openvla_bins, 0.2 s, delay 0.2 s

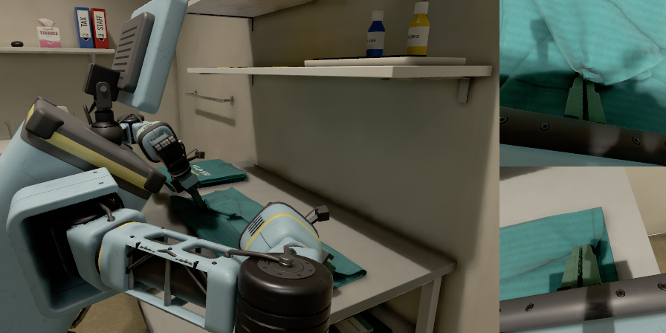R 175 227 780, 64 54 55, 51 23 -83, 3. L -160 118 1124, 39 80 45, 50 23 -83, 3. Base. Camera 1236, 0 -96 -27

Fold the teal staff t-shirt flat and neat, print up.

129 128 127 128 128 128 92 128 128 128 128 128 128 91 128 128 128
